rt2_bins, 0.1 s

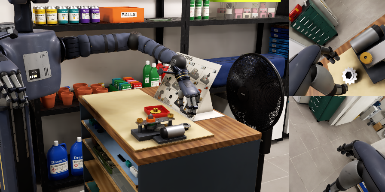R 454 -353 306, 0 0 -100, 100 0 0, 96, tips 15 -12 123, 21 106 124, 4 106 125, -13 107 122, -28 104 102. L 627 368 97, 0 0 -100, -87 50 0, 61, tips 15 -9 124, 24 -85 125, 7 -85 125, -10 -40 66, -22 -39 59. Base. Camera 1283 -883 590, -55 78 -29, 82 58 0

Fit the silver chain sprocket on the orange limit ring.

0 128 128 128 128 128 128 0 128 128 128 128 128 128 128 128 128 128 128 128 128 128 128 128 127 121 129 127 126 91 128 128 128 128 128 128 128 128 128 128 128 128 128 128 128 128 128 128
